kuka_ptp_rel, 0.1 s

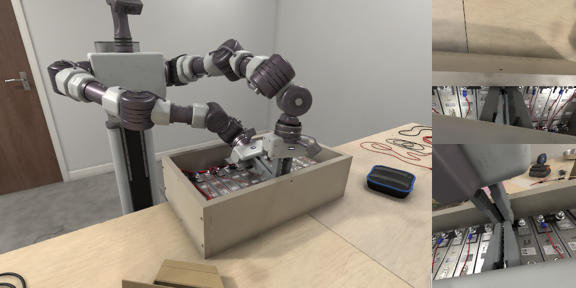R joints 78 -23 -95 53 -36 -68 -52, 674 235 109, 92 5 -39, 6 -100 0, 4. L joints 103 10 -138 35 -64 50 -68, 688 233 103, 4 -13 -99, -18 -98 12, 16. Torso joints 651. Camera 1075 -174 443, -81 46 -38, 49 87 -1

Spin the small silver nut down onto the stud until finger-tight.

R: GRIP(0.0)
L: PTP_REL {A1 -0.06, A2 0.65, A3 2.38, A4 0.31, A5 -1.54, A6 -2.39, A7 2.57}
